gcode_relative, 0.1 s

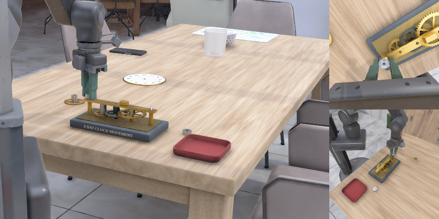R 405 -293 849, -1 0 -100, -92 -39 0, 25. Base. Camera -1093 -39 1301, 90 -29 -31, -29 -95 4

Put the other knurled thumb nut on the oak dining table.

G91 G1 X0.4 Y0.1 Z0.5 A0.2 B0.1 C5.5 S19.5
